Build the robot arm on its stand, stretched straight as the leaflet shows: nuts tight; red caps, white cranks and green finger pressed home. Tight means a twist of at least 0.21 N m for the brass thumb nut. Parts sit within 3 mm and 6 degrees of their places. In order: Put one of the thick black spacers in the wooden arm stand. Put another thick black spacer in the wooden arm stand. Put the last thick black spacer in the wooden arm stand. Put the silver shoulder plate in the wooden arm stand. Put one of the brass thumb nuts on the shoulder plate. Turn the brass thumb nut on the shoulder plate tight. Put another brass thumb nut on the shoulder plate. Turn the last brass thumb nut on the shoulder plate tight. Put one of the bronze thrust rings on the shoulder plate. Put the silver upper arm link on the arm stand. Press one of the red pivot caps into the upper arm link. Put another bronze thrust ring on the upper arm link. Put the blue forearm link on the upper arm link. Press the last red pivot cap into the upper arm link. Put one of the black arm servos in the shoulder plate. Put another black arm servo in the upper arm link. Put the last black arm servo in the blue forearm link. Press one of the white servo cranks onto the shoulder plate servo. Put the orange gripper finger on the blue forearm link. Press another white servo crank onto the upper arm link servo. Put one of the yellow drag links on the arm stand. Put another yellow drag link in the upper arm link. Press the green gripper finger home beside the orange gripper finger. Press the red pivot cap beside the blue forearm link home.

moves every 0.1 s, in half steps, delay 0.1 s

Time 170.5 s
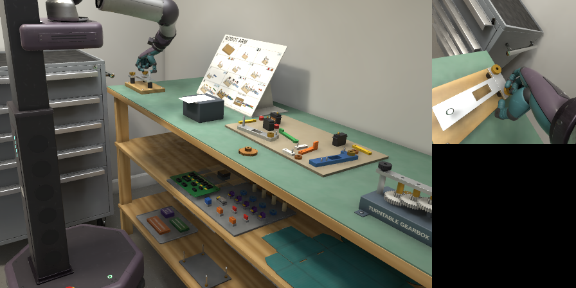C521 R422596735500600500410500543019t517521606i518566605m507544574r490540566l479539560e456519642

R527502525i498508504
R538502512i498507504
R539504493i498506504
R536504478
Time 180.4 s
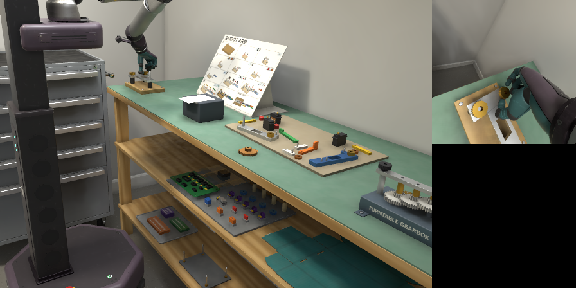C521 R420597739500600500536500593022t516522607i517573608m507544574r490541564l478540558e454498649

R500490498t500502499i500497499r500499502l501499501
R500474498t501510497i501490496m500500498r500499500l500500499
R500446498t501504499i501496499m499500500r500499501l500499500
R500414496t502512497i502489497m500500498r500500498l500500499e504442485
R501388492t500499501i500499501m500500501r500500501l500500501e505422475
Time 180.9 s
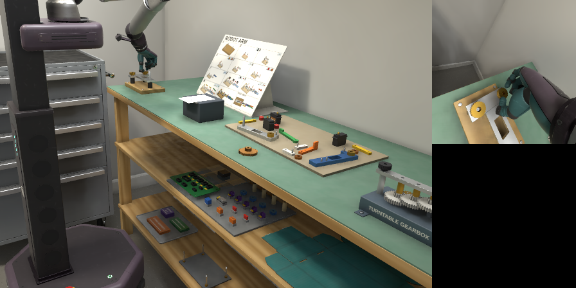C521 R420594739501600500536499593012t517528605i518566605m506544573r490540565l479539558e454496649

R510372481500502500500t500496502i499504502e506408463
R523380459498504500500e512410444
R542402431498508500500
R559434404498512502500
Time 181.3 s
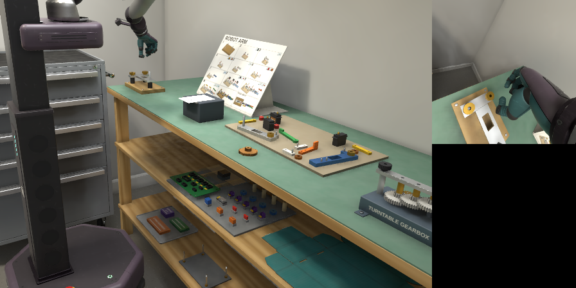C521 R422575737501600501536499593014t517526606i517568607m506544574r490540566l479539559e456482643

R571462389500514500500
R576482380500516500500e529464384
R578494378500516500500e524474380
R578498376500516500500e520478377
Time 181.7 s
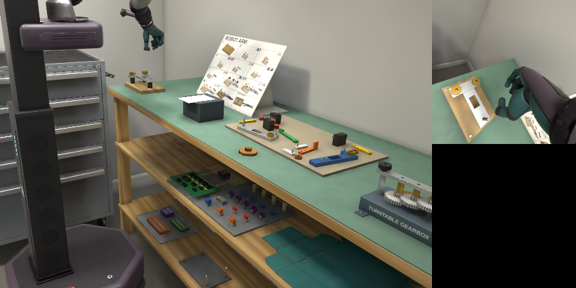C521 R432567721500600500543499590016t517525607i517569607m506544574r490540566l479539559e460473626

R578500376500516500500e510476378
R578498376498516500500e503478375
R578500376498516500500e493476376
R576498376498516500500
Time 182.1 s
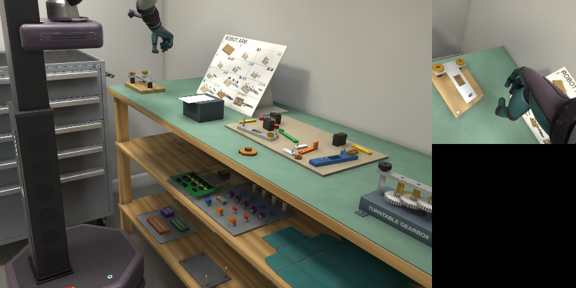C521 R445567701501600500551499586016t517525607i517569607m506544574r490540566l479539559e463469606

R578500376500516500500
R576498378500516500500
R578500378500516500500
R578500378500516500500
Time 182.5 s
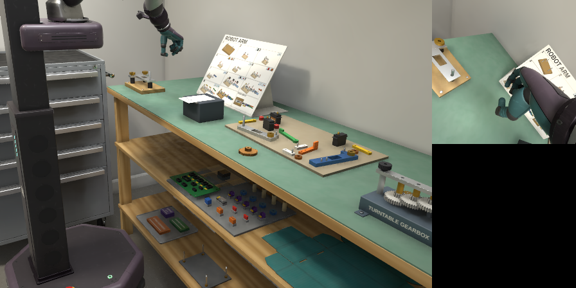C521 R458567681500600500559500581016t517525607i517569607m506544574r490540566l479539559e459465586

R578500376500516500500
R571498387500514500500
R561498402500512500500
R544498430500508500500
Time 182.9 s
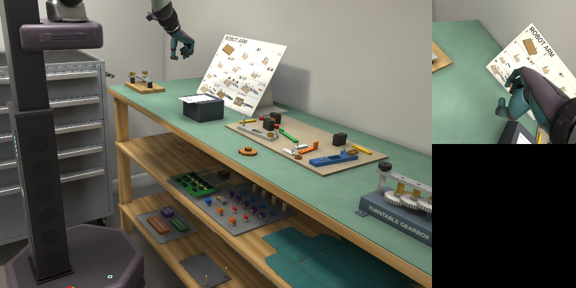C521 R471567662500600500566500575016t517525607i517569607m506544574r490540566l479539559e452461569

R523500459
hold
hold
hold
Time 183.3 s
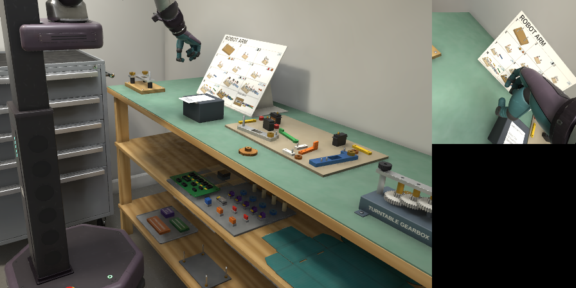C521 R477567653500600500568500573016t517525607i517569607m506544574r490540566l479539559e448459564

hold
hold
hold
R496500500
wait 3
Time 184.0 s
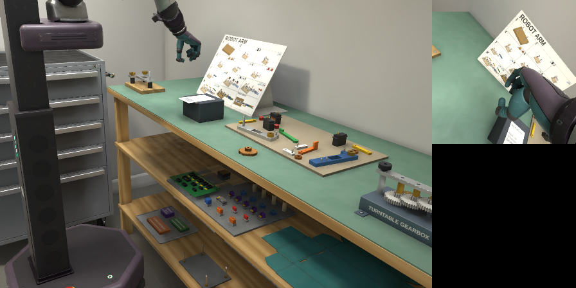C521 R477567653500600500568500573016t517525607i517569607m506544574r490540566l479539559e448459564

R498498500 B500499500
B500493500
B500482500
B500468500
B500456500
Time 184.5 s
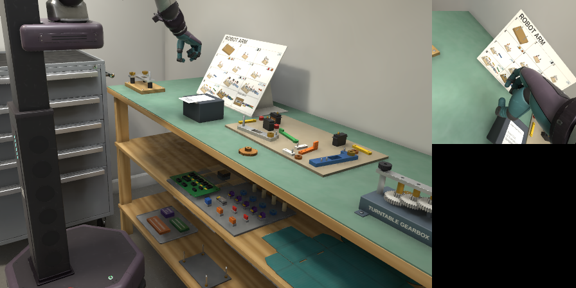C521 R478567651500600500568500573016t517525607i517569607m506544574r490540566l479539559e450459561

B500447499
B501441499
B501438500
B500437500
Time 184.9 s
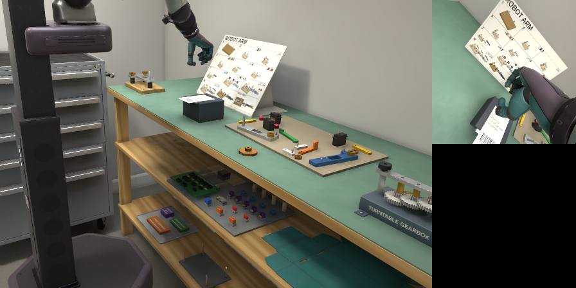C521 R491567632500600500568500573016t517525607i517569607m506544574r490540566l479539559e462459543

B500440499
B500446499
B500454500
B500465500
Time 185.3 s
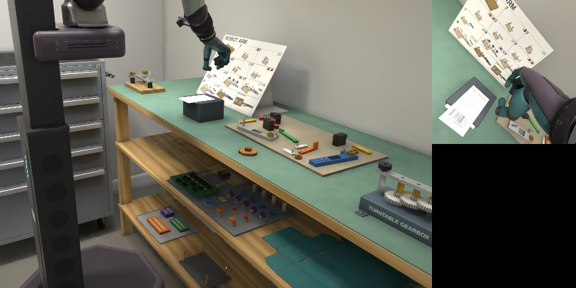C521 R506567610500600500568500573016t517525607i517569607m506544574r490540566l479539559e476459521

B500477500
B500490500
hold
hold
